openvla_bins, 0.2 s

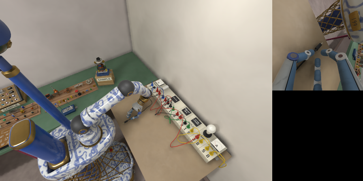R -51 219 1147, -56 77 30, -78 -62 12, 21, tips 0 -19 147, 16 9 146, -16 9 146. Base. Camera 1052, -10 -64 -76

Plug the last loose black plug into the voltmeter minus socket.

125 138 135 128 128 128 39 128 128 128 128 128 128 128 128 128 128 128 128
